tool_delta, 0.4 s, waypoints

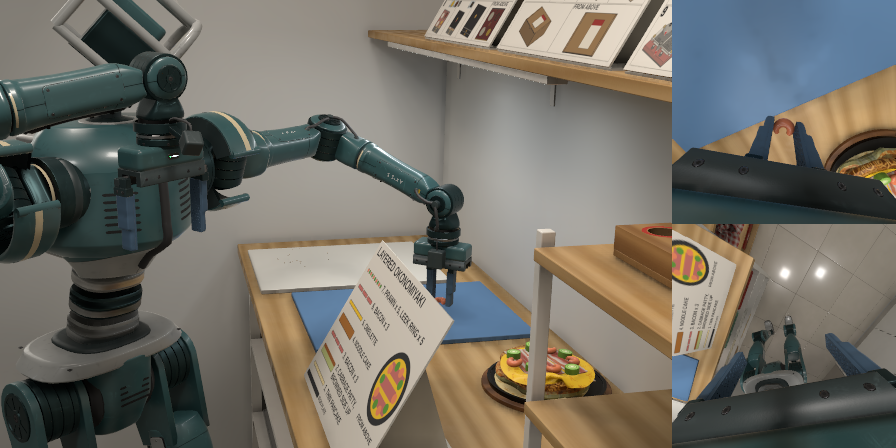R -231 314 1148, 0 100 0, -63 0 -78, 110. L 218 611 1716, -1 100 1, 89 1 -46, 28. Base. Camera 711, 0 25 97, 100 0 0

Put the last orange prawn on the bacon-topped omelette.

R500500500 L430629498499500513495 B500500500
